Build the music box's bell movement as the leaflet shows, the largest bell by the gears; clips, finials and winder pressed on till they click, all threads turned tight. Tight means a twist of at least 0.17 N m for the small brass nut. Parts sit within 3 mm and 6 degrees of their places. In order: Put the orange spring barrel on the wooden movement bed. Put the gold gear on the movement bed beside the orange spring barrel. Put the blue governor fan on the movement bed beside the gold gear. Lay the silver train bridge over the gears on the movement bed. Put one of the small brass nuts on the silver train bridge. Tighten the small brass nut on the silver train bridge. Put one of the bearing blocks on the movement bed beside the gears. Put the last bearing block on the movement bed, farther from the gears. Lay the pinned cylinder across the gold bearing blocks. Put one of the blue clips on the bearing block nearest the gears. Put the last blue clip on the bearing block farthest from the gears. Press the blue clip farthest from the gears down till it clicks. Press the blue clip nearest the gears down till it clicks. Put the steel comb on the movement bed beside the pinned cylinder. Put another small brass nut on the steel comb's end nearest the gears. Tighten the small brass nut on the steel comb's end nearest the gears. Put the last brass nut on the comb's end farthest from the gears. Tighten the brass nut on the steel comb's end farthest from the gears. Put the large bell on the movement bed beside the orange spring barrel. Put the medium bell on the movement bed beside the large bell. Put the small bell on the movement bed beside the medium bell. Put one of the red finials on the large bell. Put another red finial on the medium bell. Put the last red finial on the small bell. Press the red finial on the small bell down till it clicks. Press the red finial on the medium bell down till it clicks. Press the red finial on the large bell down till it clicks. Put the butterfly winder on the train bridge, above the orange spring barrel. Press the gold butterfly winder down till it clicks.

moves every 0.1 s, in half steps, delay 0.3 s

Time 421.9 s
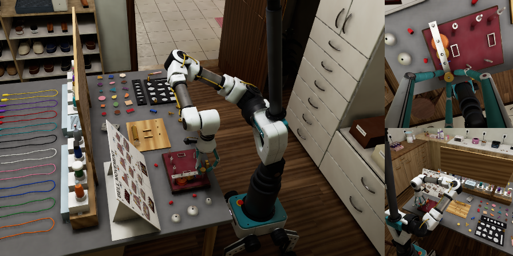C542 R528782496499600500551501586031t500478700i519511700m482511700e496697577

Rt500505500i496498500m504497500
Rt500505500i496497500m505497500
Rt500501500i499500500m501499500
Rt500508497i490494496m511494496
Rt500516494i480489492m520488491
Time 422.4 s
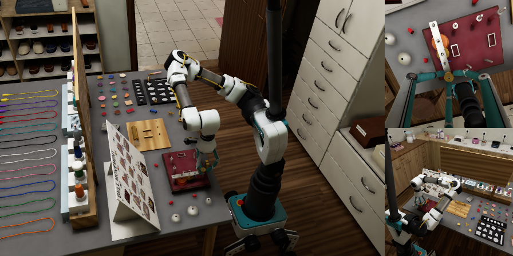C542 R528782496499600500551501586023t500482700i516509699m484509700e496697577

Rt500519493i476486490m525486489
Rt500519493i476486489m525485488
Ri476487489
hold
Rt500520492i473487488m527485488
Rt500521492i471486487m529485487
Rt500522491i470485486m530484486
Rt500525490i466483483m534482483
R502496499501508502500t500526489i465482482m535482482e504492500
R502496499501520502500e504488505
R503496501500524500500
R503496501500518500500
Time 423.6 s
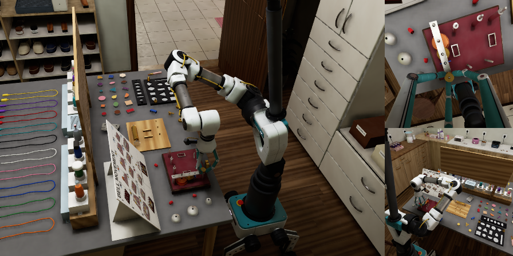C542 R528782496499600500551501586018t500486698i514508699m486507699e496697577

hold
Rt500525490i464485483m535480482
hold
hold
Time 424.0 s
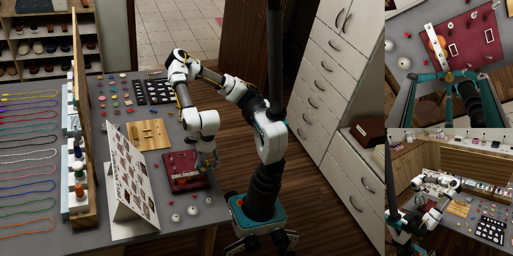C542 R528782496499600500560501580017t500486698i514506698m487508699e497695577

R503496501500514500500
R503496501500524500500
R503496501500522500500i463487483m535479482
hold
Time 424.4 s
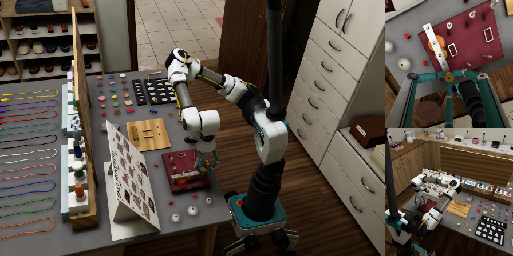C542 R528782496499600500561501579017t500486698i514506699m487508699e497695577

R503496501500506500500i462489482m534477481
hold
Ri461490482m533476481
hold
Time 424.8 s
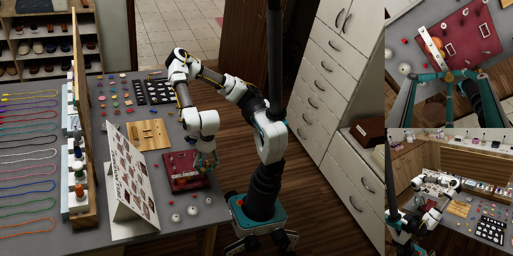C542 R528782496499600500569501572017t500486698i515505699m488510699e497694577

R504496500501508502500
R504496500501520502500
R502498499500524500500i465484483m533476481
R502496499500518500500
R502496499500510500500i464485483m532474482
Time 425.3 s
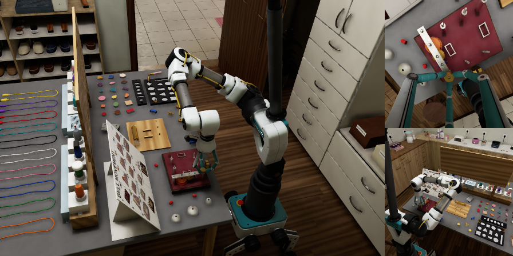C542 R528782496499600500571501571017t500486698i512510698m487509699e497694578

hold
hold
hold
Rt500513496i481493493m516486493
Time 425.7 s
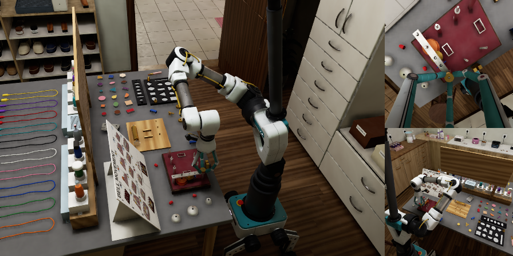C542 R528782496499600500577501564017t500486698i513509698m488510699e498693577

Rt500499500i500500501m500500501
Ri501501500m499500500
Rt500499500i501501500m499500500
Rt500499500i501501499m499500499
Rt500498499i502501499m498500499
Rt500497499i502502499m497501499
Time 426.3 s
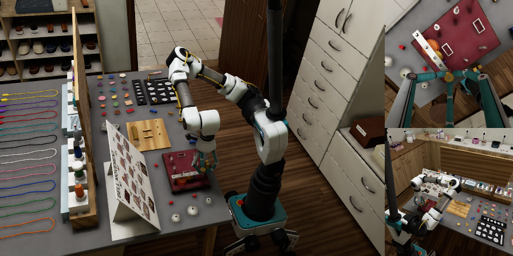C542 R528782496499600500578501563022t500484698i515509699m486512700e498693577

Rt500498500i502501500m498501500
Rt500498501m497500501
Rt500498501i502500501
R502494499t500498501m498499500
R502484499t500498501
R504476498
R504474498
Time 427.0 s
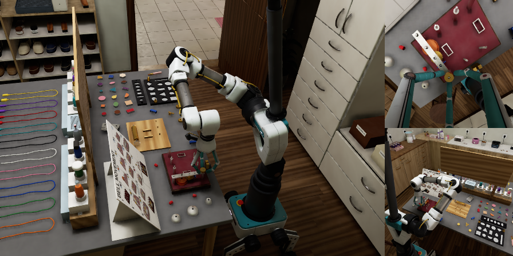C542 R528782496499600500578501562028t500480698i517511698m482512699e498693577

R502478499
hold
hold
R504498498
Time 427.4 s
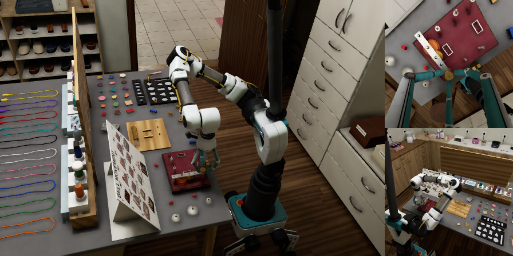C542 R528779496499600500578501563031t500478699i519511699m481512699e498692578

hold
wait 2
R512490517501488502500t500497500i503502500m497501500
R521486539502472506500t500492500i507504500m493503500e507490532
R534492570505452507500t500493500
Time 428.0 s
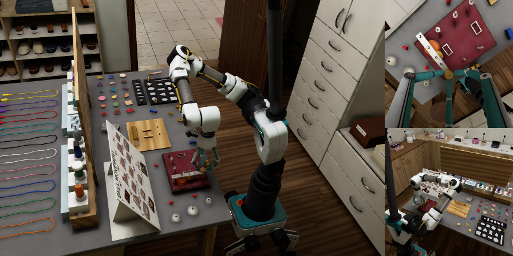C542 R528778496499600500578501562031t500478700i519511699m481512699e499691578

R543510590507438510500
R542544593508436509500
R535570583508442508500
R529572562509456505500
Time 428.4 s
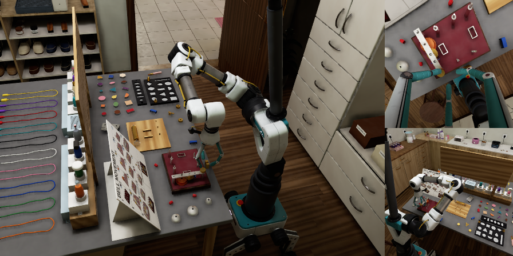C542 R531776504496600501565502576045t500471700i525515699m475514699e500690582

R522558541506470504500
R514534522503484503500
hold
hold
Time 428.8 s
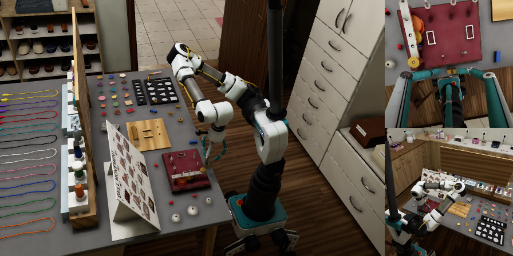C542 R536787518491600503537501593046t500470700i526515699m474515699e498695588

hold
hold
R502516499e495508504
R502532499502498499500e490516498
R502540499
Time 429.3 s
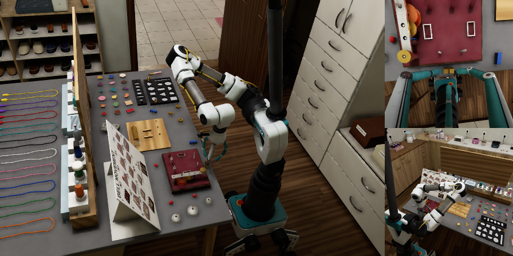C542 R537790520490599503533500595046t500470700i526515699m474515699e497697588

R502536499
R502522499
R504510498498500501500
hold
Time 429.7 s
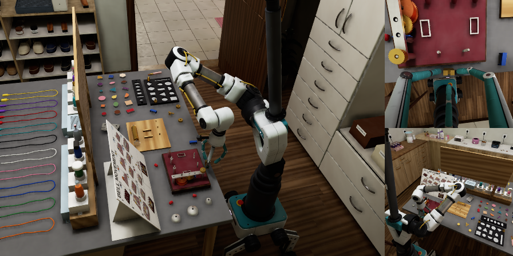C542 R537796520490599504532499595046t500470700i526515699m474515699e496698586

hold
hold
Rt500511500i490494500
Ri488493499
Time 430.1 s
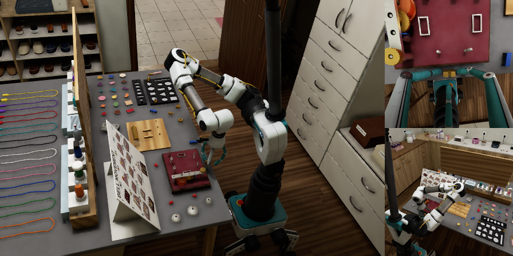C542 R537798520490599503532500595046t500470700i526515699m474515699e495700586

Rt500511500i488493499
Rt500511500i487492498
R502498499t500512499i488491497
Rt500513498i489490497
Rt500513498
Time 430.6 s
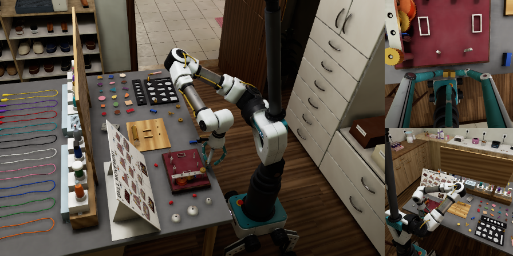C542 R537798520490599503532500595037t500478700i519512700m474515699e495700586

Ri491487497
hold
hold
hold
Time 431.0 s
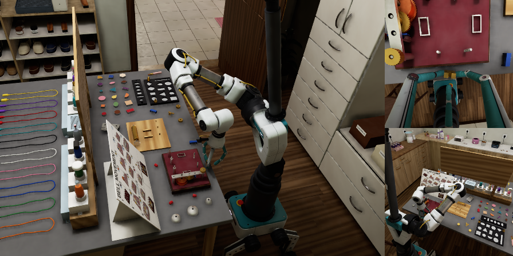C542 R537798520490599503532500595034t500481701i516515700m474515699e495700586

R502480499
R499460498500496500500
R490436491497478499500
R477424486495454498500
R465424480493436499500
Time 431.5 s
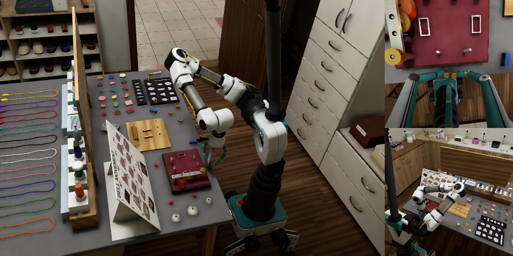C542 R537796520490599503532500595034t500482702i517516701m474515699e495700586

R460434478492426501500e503522562
R457444475491420504500e500528556
R457452475489418505500e501532554
R455464476490418507500
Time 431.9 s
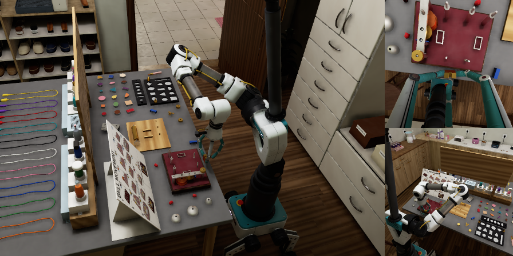C542 R533784517491600497505503600034t500482702i517516701m474515699e497699594

R455474476489420509500
R457488475488420512500
R455498476488420514500
R455510476487420516500e496554536
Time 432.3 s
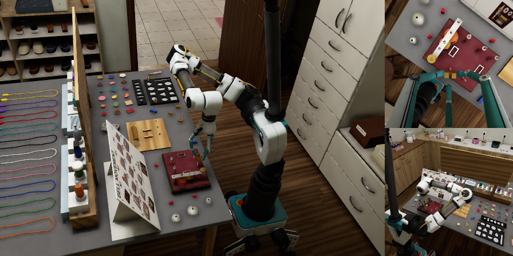C542 R525777512492599487458509590034t500482702i517516701m474515699e497704603

R457518475488422518500
R458532477487426521500
R463544479489432520500
R477550486493454514500
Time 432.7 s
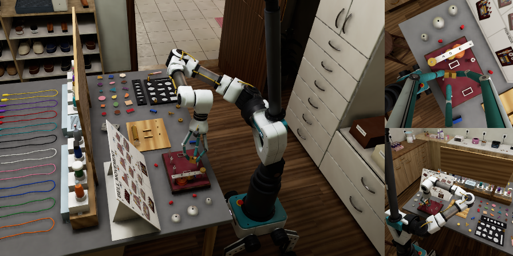C542 R517777508493597476420509560034t500482702i517516701m474515699e495713608

R491546493497476508500
R500532496
hold
hold
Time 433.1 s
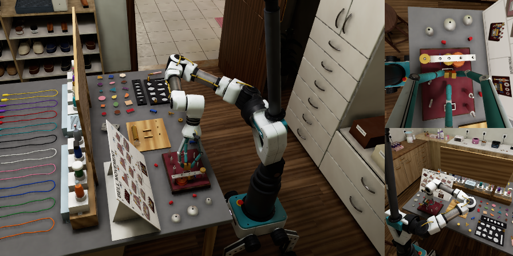C542 R510785504494595469404503527034t500482702i517516701m474515699e494722612

hold
hold
R504498498500494500500
R506498498501486502500
R506500498501482502500
